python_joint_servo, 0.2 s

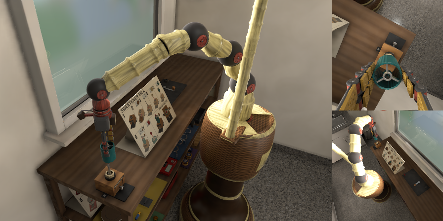R joints -67 34 18 62 1 66 -155, 312 669 1073, -1 -1 -100, -67 74 0, 56. Torso joints 269. Base. Camera -338 1153 1823, 48 -66 -58, -79 -61 4
arm.servo_j([-1.169, 0.595, 0.316, 1.088, 0.010, 1.149, -2.714])
arm.gripper.move(0.056)
torso.move(0.269)
base.move(0.000, 0.000, 0.000)

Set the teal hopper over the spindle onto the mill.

arm.servo_j([-1.177, 0.631, 0.335, 1.081, 0.005, 1.091, -2.712])
arm.gripper.move(0.047)
